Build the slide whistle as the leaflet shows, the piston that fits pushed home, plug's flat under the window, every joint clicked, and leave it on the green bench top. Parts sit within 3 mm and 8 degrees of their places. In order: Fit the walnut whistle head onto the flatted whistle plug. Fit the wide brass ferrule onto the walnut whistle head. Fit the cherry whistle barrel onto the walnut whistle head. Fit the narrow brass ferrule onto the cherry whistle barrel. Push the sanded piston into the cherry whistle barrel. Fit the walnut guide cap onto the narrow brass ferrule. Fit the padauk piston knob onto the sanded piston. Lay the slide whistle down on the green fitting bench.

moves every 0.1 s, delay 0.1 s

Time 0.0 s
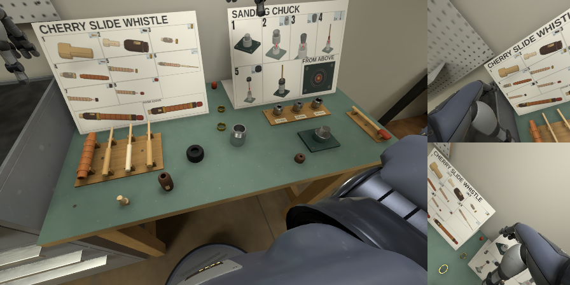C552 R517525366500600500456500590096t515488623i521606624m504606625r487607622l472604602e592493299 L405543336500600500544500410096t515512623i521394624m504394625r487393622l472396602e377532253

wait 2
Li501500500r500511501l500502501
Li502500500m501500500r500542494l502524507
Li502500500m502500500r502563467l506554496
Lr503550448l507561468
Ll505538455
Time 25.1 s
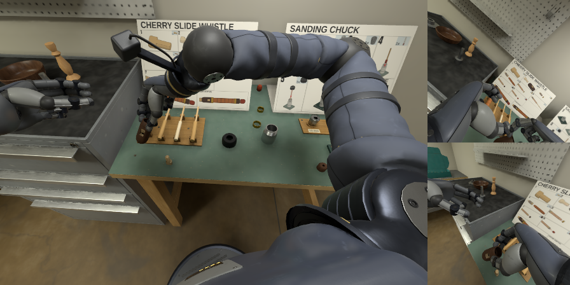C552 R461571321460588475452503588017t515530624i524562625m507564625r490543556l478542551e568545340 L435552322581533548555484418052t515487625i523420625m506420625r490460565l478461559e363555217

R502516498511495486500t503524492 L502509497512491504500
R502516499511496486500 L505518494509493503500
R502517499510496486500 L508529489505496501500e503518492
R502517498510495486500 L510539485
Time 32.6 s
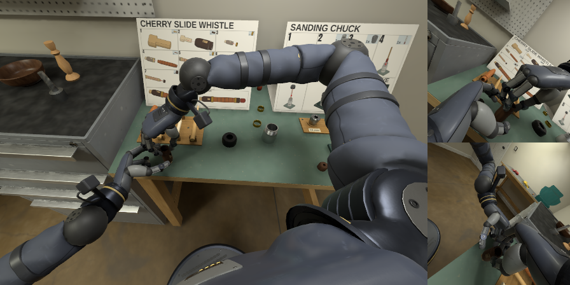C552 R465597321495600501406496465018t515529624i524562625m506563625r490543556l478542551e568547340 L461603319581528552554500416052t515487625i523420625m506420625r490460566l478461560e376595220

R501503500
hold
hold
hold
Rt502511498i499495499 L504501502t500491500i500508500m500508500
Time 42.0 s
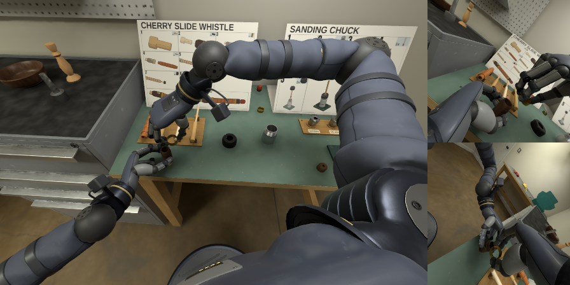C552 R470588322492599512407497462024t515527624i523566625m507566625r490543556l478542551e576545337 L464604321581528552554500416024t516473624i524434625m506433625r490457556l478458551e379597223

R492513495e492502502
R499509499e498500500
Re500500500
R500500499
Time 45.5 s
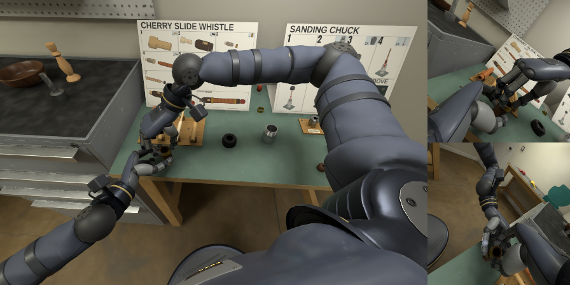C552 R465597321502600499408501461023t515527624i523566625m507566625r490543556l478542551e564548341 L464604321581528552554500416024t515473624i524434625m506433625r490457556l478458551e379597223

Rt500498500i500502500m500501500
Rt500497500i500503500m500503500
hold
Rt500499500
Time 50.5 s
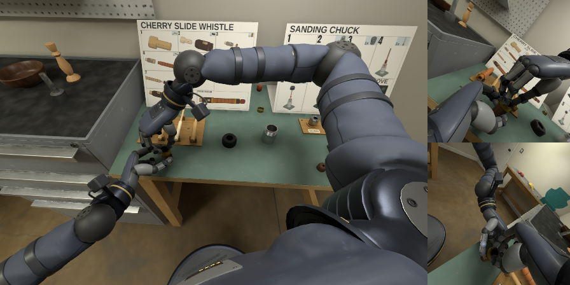C552 R465595321498600501408499461014t515532625i524561625m506561624r490540566l479539560e565547341 L464604321581528552554500416024t515472624i523434625m507433625r490457556l478458551e379597223

R501514500m500502501
R501515501m500502502 Lm499505498
R501516501m500503502
Rt501500500m500503503
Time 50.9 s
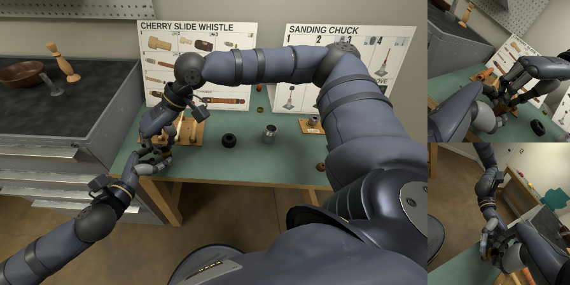C552 R464595322498600502408499461014t515532624i524561625m506560624r490540566l479539560e565548341 L464604321581528552554500416024t515472624i523433625m506433625r490457556l478458551e378597223

R501514501
R501507501
R501500501t501501500m501504503
R501496501m501504503e501495500
R501494500m500504503
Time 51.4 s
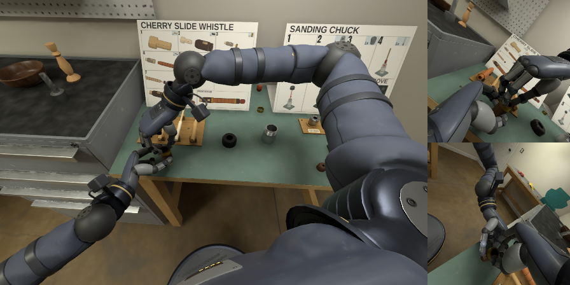C552 R465595321499600501408499461014t515532624i524561625m506561625r490540566l479539560e565548341 L464604321581527552554500416024t515472624i523433625m506433625r490457556l478458551e379597223

Rm500501501
R500498499m500498498
hold
hold
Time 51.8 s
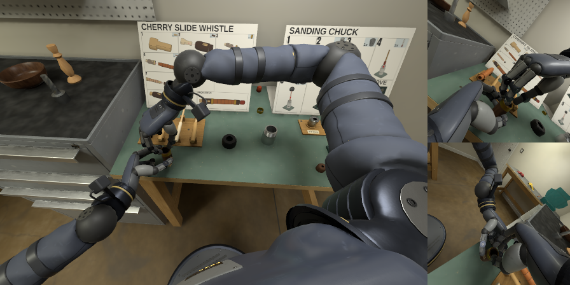C552 R465594321499600501408499461015t515532624i524561625m507563627r490540566l479539560e565548341 L464605321581528552554500416024t515472624i523434625m506433624r490457556l478458551e379598222

hold
R500489500t500495500i500505500m500504500
R499479502t500487500i500513500m500513500
R493480513500504500500t500485500i500515500m500515500
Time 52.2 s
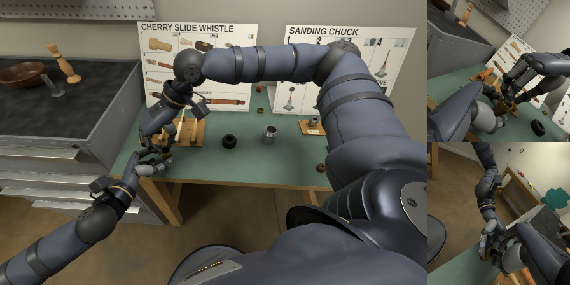C552 R465593321499600501408499461016t515531624i524562625m507563625r490540566l479539560e565547340 L464605321581528552554500416024t515472624i523434625m506433624r490457556l478458551e379598222

R487488524500508500500
R482497534500511500500
R479505539500512500500e484497502
R478508541499513500500
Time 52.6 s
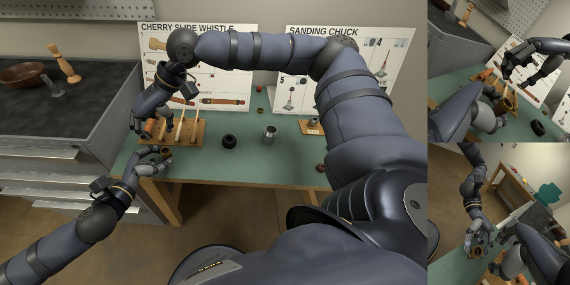C552 R460587331499600501405499470045t515517624i524577625m507577625r490540566l479539560e562545341 L464605321581528552554500416024t515472624i523434625m506433624r490457556l478458551e379598222

R478507542500514500500
R478508542500514500500
R478509541500513500500
R479510539501512500500e476500501
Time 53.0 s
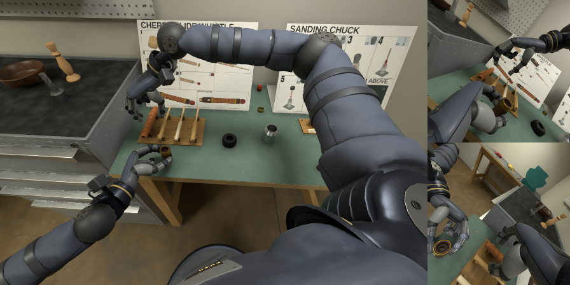C552 R451589349500600499401500490046t515516624i524577625m507578625r490540566l479539560e553544342 L464604321581528552554500416024t516473624i523434625m506433624r490457556l478458551e379597223

R481511535501511500500e478500500
R487515525501508500500e483505500
R493520513500505500500
R497518505
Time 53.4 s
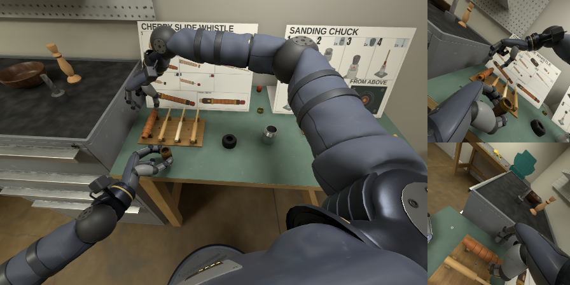C552 R443595363500600499400500505046t515516624i524577625m507578625r490540566l479539560e544546343 L464605321581528552554500416024t516473624i523434625m506433624r490457556l478458551e379598223

R500513501
R500506500
hold
hold
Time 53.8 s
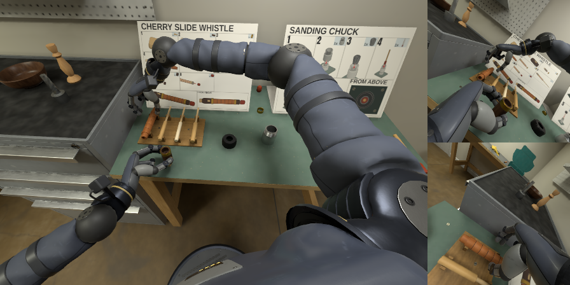C552 R442601365500600499400500507046t515516624i524577625m507578625r490540566l479539560e542549342 L464605321581528552554500416024t516473624i523434625m506433624r490457556l478458551e379598222

Lt499492498i500504499m500504499
hold
hold
hold
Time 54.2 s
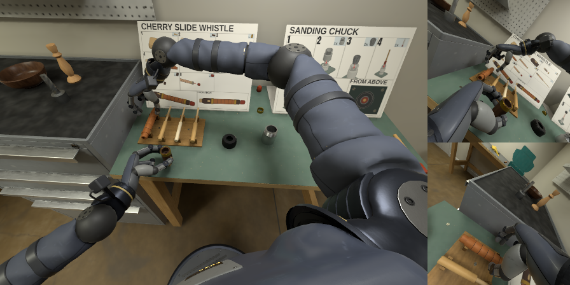C552 R442601365500600499400500507046t515516624i524577625m507578625r490540566l479539560e542549343 L464605321581528552554500416024t515472624i524434625m506433625r490457556l478458551e379598222

R501501500t500501500i500499500m500499500
R501506500t500509500i500491500m500491500
R501511500t500512500i500488500m500488500
R500514500t500511500i500488500m500488500
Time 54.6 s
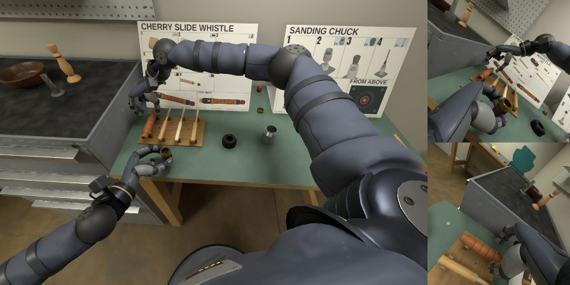C552 R443602365500600499400500507036t515521624i524572625m507573625r490540566l479539560e543550343 L464605321581528552554500416024t514472624i524434625m506433625r490457556l478458551e379598222

R500515500t500501500i500499500m499499500
R500513500t500505499i500497499m499497499r500500498l500500498 Lt502492499
R500510500t500503500i500497500m500497500r500500499l500500499
R500507500r500500501
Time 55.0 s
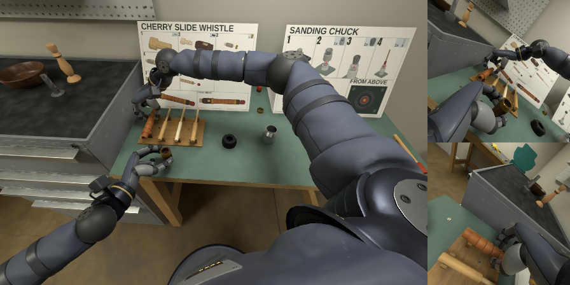C552 R443608365500600499400500507022t515529624i524565625m506566625r490540565l479539559e543553342 L464605321581528552554500416024t515473624i524434625m506433625r490457556l478458551e379598222

R500505500t500499500i500501500m500501500r500500501l500500501
Rt500506498i499499499m500499499r500500499l500500499
Rt501509498i499498499m500498499r500500497l501500497
Rt501508498m500497499
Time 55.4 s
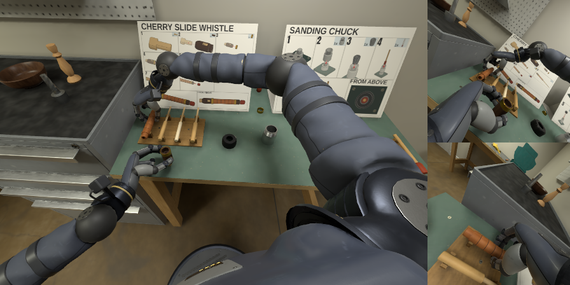C552 R443610365500600499400500507021t515529624i523565625m506565625r490540565l479539559e542554342 L464605321581528552554500416024t516473625i524434625m506433625r490457556l478458551e379598222

Ri500496499m500496498r500500497l501501497
Rm500495499r500500497
Rl500500498
R501497500r500500497l500500498
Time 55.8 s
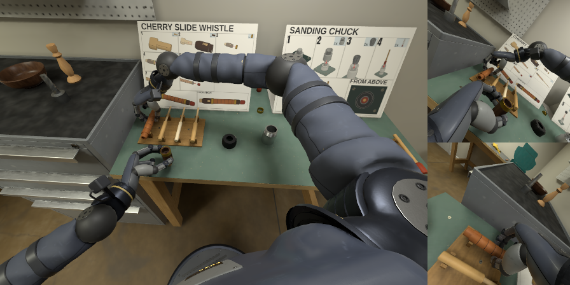C552 R443610365500600499400500507020t516529624i524565625m507565625r490540561l479540555e542554342 L464605321581528552554500416024t516473625i524434625m506433625r490457556l478458551e379598222

R501486500501500500500
R500474500502499501500r500501497l500501498
R499468501506495504500e506486501
R499469502509492506500e510486500
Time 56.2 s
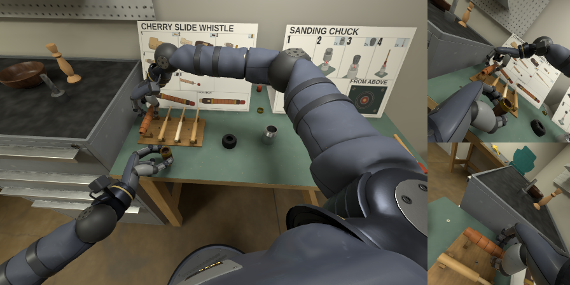C552 R443602365499600502400499506020t516529624i524565625m507564625r490541558l479540553e543552342 L464605321581528552554500416024t516473625i524434625m506433625r490457556l478458551e379598222

R499470504511490508500r500501498l500501499
R499472504512489508500 Lt500492498
R499471504513489508500
R500472504513489508500r499502499l500501499
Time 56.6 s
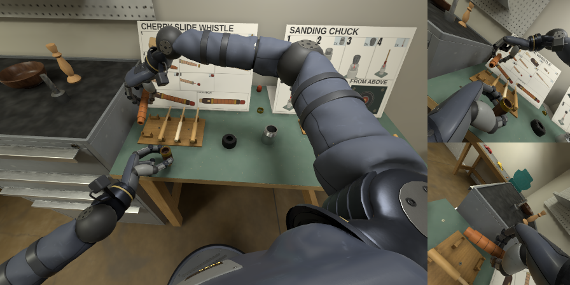C552 R441589367486597518401488489020t516529624i524565625m507564625r490542556l478541551e548548343 L464605321581528552554500416024t515473625i524434625m506433625r490457556l478458551e379598222

R500474502512489508500
R501476501512490508500
R503480496512489508500
R506484490513489508500e518503499
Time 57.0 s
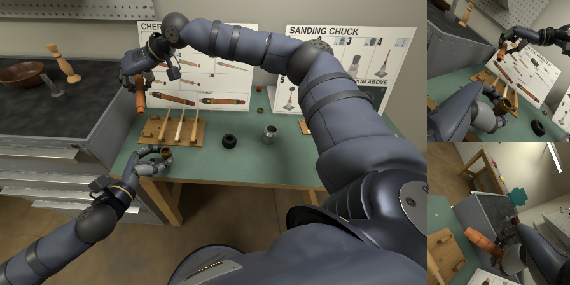C552 R441578369471590533406480471020t516529624i524565625m507564625r490543556l478542551e552548342 L464605321581528552554500416024t515473624i524434625m506433625r490457556l478458551e379598222

R509490483513489508500e524503497
R512494478512489509500
R513498475512489508500
R513498474512489508500
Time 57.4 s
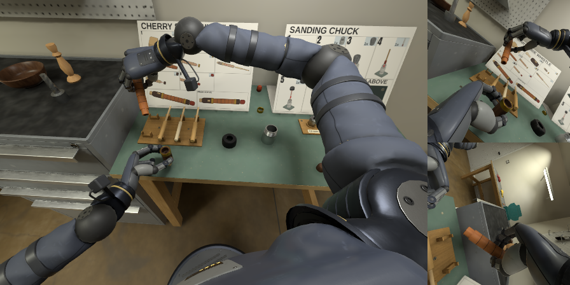C552 R445573361454578543416477452020t516529624i524565625m507564625r490543556l478542551e562549341 L464605321581528552554500416024t515473624i524434625m506433625r490457556l478458551e379598223

R514499473512489508500
R514499473512489508500
R514498473512489508500e522510492
R513499473512489508500e523510491
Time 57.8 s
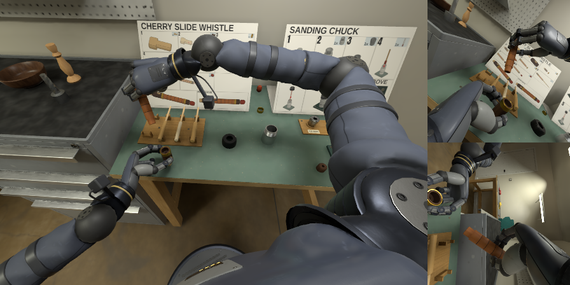C552 R450572350438563547428478434020t516529624i524565625m507564625r490543556l478542551e573554338 L464605321581528552554500416024t515473624i524434625m506433625r490457556l478458551e379598223

R513499474512489509500e520509491
R513500474512489508500
R513500474512489508500
R513499474513489508500
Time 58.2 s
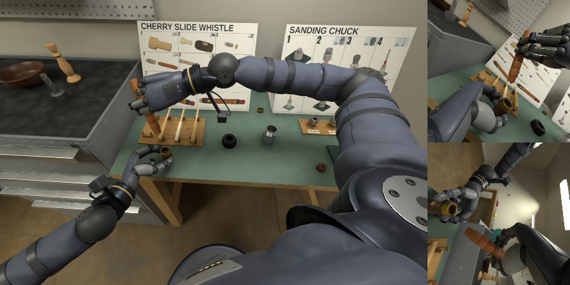C552 R455571338424546546442484420020t516529624i524565625m507564625r490543556l478542551e582558334 L464605321581528552554500416024t515473624i524434625m506433625r490457556l478458551e379598223

R514499474513489508500
R513499475512489508500
R511502477511489507500
R510505481510491506500
